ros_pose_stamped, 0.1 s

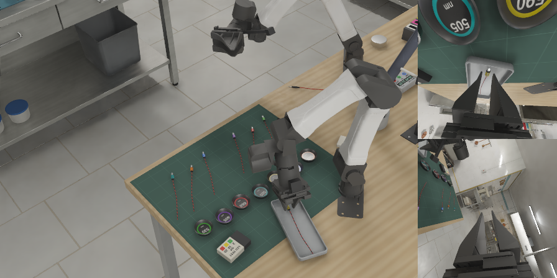R 438 -2 234, 15 98 12, 9 -13 99, 18. L 227 399 19, -20 36 -91, -88 -48 1, 22. Camera 174 1336 1187, 19 -69 -69, -98 -20 -7
right_pose: {position: {x: 0.4377, y: -0.0020, z: 0.2340}, orientation: {x: 0.084, y: 0.658, z: 0.748, w: 0.016}}
right_gripper: {position: 0.0180}
left_pose: {position: {x: 0.2273, y: 0.3991, z: 0.0189}, orientation: {x: -0.841, y: 0.499, z: 0.181, w: 0.104}}
left_gripper: {position: 0.0219}

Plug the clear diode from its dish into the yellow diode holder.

right_pose: {position: {x: 0.4377, y: -0.0019, z: 0.2340}, orientation: {x: 0.084, y: 0.657, z: 0.749, w: 0.016}}
left_pose: {position: {x: 0.2265, y: 0.3988, z: 0.0197}, orientation: {x: -0.841, y: 0.500, z: 0.182, w: 0.102}}
